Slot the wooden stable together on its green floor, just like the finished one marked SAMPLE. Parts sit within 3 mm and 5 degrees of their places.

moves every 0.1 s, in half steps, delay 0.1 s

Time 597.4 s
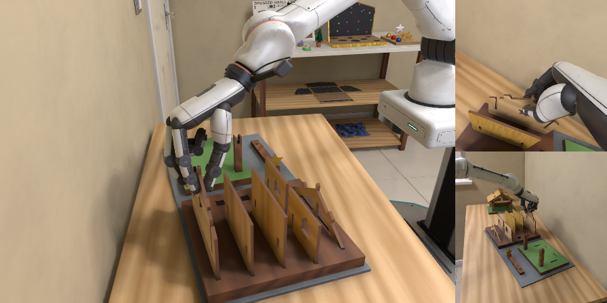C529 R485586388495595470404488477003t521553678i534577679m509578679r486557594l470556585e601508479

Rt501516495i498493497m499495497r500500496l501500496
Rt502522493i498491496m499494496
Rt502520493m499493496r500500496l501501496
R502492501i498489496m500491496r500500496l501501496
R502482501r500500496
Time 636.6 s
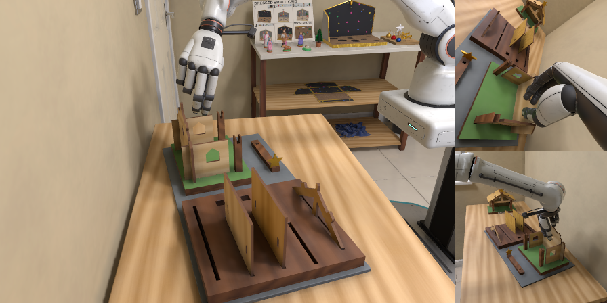C529 R481586480473596499493497400016t521548677i533585678m509585678r486557594l470556584e595498518

R559498429507534500500
R560500427506534502500
R561502426504532501500
R556502434503526502500
R552502439502524504500
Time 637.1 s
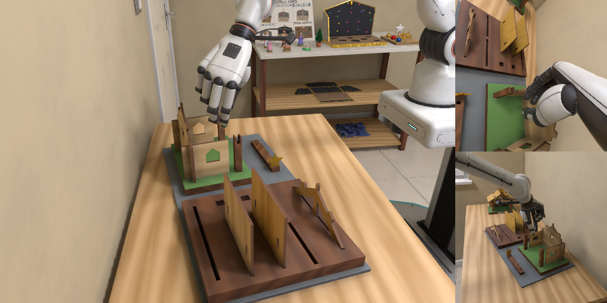C529 R496586461477596513461503408016t521548677i533585678m509585678r486557594l470556584e613484509

R545500446502522504500
R541500451501520503500
R537502457501516503500
R535502461501514503500
R532500464499514502500
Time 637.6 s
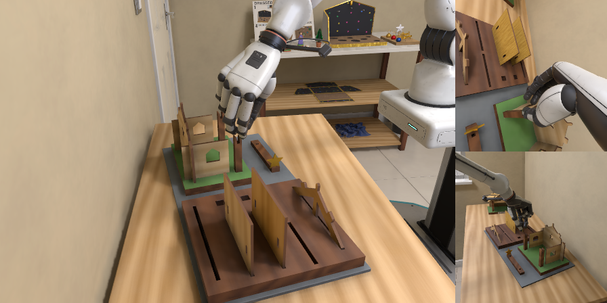C529 R508587447478595520443503418016t521548677i533585678m509585678r486557594l470556584e622480503

R531500466498514503500
R530500467498514503500
R530502467499514502500
R530500467499514502500
R531500466498514503500
